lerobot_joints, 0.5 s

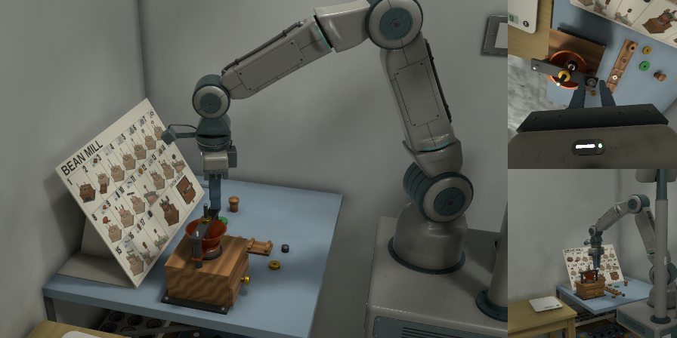R joints -23 16 -7 105 3 58 -8, 502 134 181, 0 0 -100, 39 -92 0, 26. Torso joints 431. Camera 169 1090 767, 23 -86 -46, -97 -26 1
{"j1.pos": -22.9, "j2.pos": 16.4, "j3.pos": -7.3, "j4.pos": 105.2, "j5.pos": 2.6, "j6.pos": 58.4, "j7.pos": -8.3, "grip.pos": 23, "t1.pos": 431.2}

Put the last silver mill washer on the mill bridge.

{"j1.pos": -17.7, "j2.pos": 14.0, "j3.pos": -9.4, "j4.pos": 111.0, "j5.pos": 3.0, "j6.pos": 55.1, "j7.pos": -14.3, "grip.pos": 27, "t1.pos": 431.2}
